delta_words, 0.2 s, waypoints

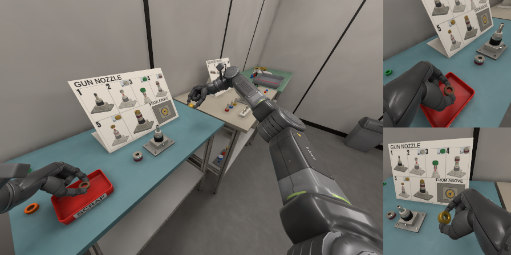R 24 280 568, -46 75 -49, -73 0 68, 15, tips 14 26 124, 15 66 125, 7 45 62, -10 43 56, -22 42 51. L -288 379 201, 45 86 22, 43 0 -90, 11, tips 15 -28 124, 15 -63 126, 7 -45 62, -11 -43 56, -22 -42 51. Base. Camera 436, 5 59 80, 100 -8 0

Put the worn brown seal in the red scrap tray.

R right 0 close 14t502515496i502486496m500499501r500500500l501500500 L down 2 close 11t501489497i501511496m500500500r500500500l501501501 B500500500
